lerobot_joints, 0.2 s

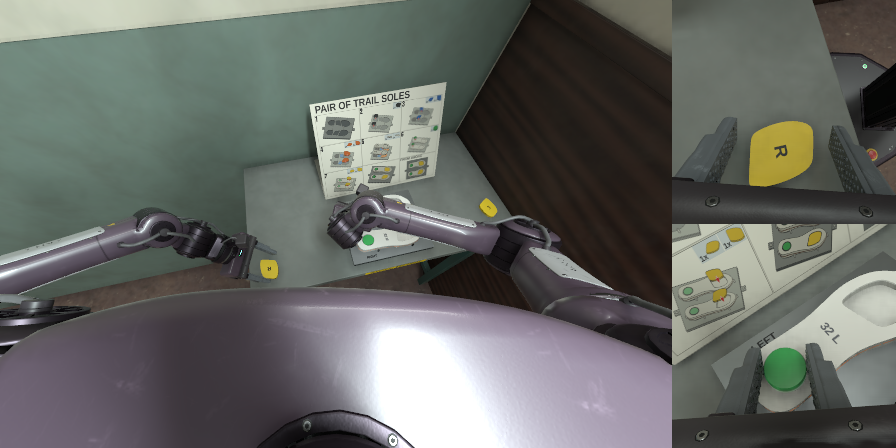R joints 45 24 -81 101 -58 -90 -29, 483 -56 933, 71 -22 -66, -30 -95 0, 34. L joints 15 80 -54 118 -45 7 -158, 294 204 903, -3 -59 -81, -100 5 0, 73. Torso joints 841. Base. Camera 117 4 1532, 45 2 -89, 4 -100 0
{"right_j1.pos": 45.4, "right_j2.pos": 23.9, "right_j3.pos": -80.9, "right_j4.pos": 101.2, "right_j5.pos": -57.5, "right_j6.pos": -89.9, "right_j7.pos": -29.2, "right_grip.pos": 31, "left_j1.pos": 15.2, "left_j2.pos": 79.5, "left_j3.pos": -54.2, "left_j4.pos": 118.4, "left_j5.pos": -44.8, "left_j6.pos": 6.5, "left_j7.pos": -158.2, "left_grip.pos": 66, "t1.pos": 841.5, "forward.pos": 0.0, "left.pos": 0.0, "turn_left.pos": 0.0}

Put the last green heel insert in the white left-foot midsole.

{"right_j1.pos": 47.3, "right_j2.pos": 23.8, "right_j3.pos": -83.3, "right_j4.pos": 99.6, "right_j5.pos": -56.6, "right_j6.pos": -87.7, "right_j7.pos": -28.2, "right_grip.pos": 27, "left_j1.pos": 14.6, "left_j2.pos": 77.7, "left_j3.pos": -55.0, "left_j4.pos": 116.2, "left_j5.pos": -44.2, "left_j6.pos": 6.0, "left_j7.pos": -160.0, "left_grip.pos": 66, "t1.pos": 841.5, "forward.pos": 0.0, "left.pos": -0.2, "turn_left.pos": 0.0}
